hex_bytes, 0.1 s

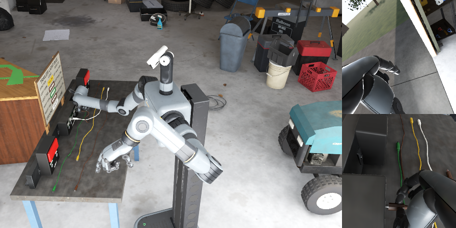R -608 1330 1915, -39 91 -16, 42 33 84, 0, tips 15 34 107, 25 55 109, 6 45 63, -14 43 56. L -177 825 837, 0 100 0, 94 0 34, 71, tips 17 13 122, 29 -105 124, 6 -44 75, -13 -40 67. Base. Camera 2251, 2 57 82, 100 -3 0

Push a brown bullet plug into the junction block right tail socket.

8087F97FE800800800FE780C8347E08007D37D980080080080080080080080080080080080042D800800800800800800800800800800800800800800800
